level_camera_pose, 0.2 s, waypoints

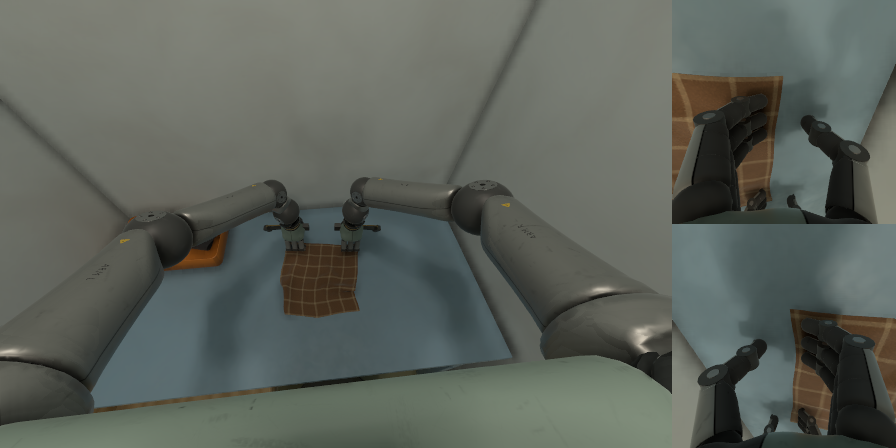R 48 764 507, -3 97 22, 2 22 -97, 40, tips 0 -30 145, 23 28 147, 0 28 147, -23 28 146. L -142 765 510, 1 97 24, 1 -24 97, 39, tips 0 29 145, 23 -27 146, 0 -28 146, -23 -27 147. Base. Head -6 53. Camera 1589, 0 80 60, 100 0 0
R512691377497597522502522403040t500500500i500500500m500500500r500500500 L464691377501597524501476597039t500500500i500500500m500500500r500500500 B500500500 E500500

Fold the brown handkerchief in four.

R506691382495597522510522403041i500501500m500501499 L458692379498597524493476597040i500499500m500499501r500499500
